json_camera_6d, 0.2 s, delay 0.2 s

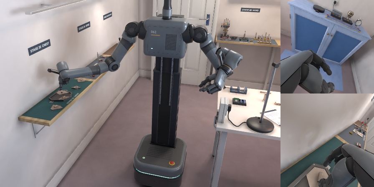R -582 -51 1911, -21 88 42, 0 -43 90, 19, tips 17 22 124, 26 70 125, 6 44 74, -13 41 66. L 322 -29 1335, -80 42 43, -2 -73 69, 8, tips 16 -29 123, 25 -63 125, 6 -44 75, -13 -40 67. Base. Camera 887, 1 -89 -46
{"right": {"position": [-0.582, -0.051, 1.911], "rotation": [-0.977, -0.193, -0.091, 0.000, -0.426, 0.905], "gripper": 0.019, "thumb": [0.017, 0.022, 0.124], "index": [0.026, 0.070, 0.125], "middle": [0.006, 0.044, 0.074], "ring": [-0.013, 0.041, 0.066]}, "left": {"position": [0.322, -0.029, 1.335], "rotation": [-0.598, -0.542, -0.590, -0.017, -0.728, 0.685], "gripper": 0.008, "thumb": [0.016, -0.029, 0.123], "index": [0.025, -0.063, 0.125], "middle": [0.006, -0.044, 0.075], "ring": [-0.013, -0.040, 0.067]}, "base": [0.000, 0.000, 0.000]}

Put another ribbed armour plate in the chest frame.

{"right": {"position": [-0.579, -0.061, 1.912], "rotation": [-0.961, -0.232, -0.154, -0.053, -0.392, 0.919], "gripper": 0.019, "thumb": [0.016, 0.022, 0.124], "index": [0.025, 0.071, 0.125], "middle": [0.006, 0.044, 0.075], "ring": [-0.013, 0.041, 0.066]}, "left": {"position": [0.322, -0.029, 1.335], "rotation": [-0.598, -0.542, -0.590, -0.017, -0.728, 0.685], "gripper": 0.008, "thumb": [0.016, -0.030, 0.123], "index": [0.025, -0.063, 0.125], "middle": [0.006, -0.044, 0.075], "ring": [-0.013, -0.040, 0.067]}, "base": [0.000, 0.000, 0.000]}
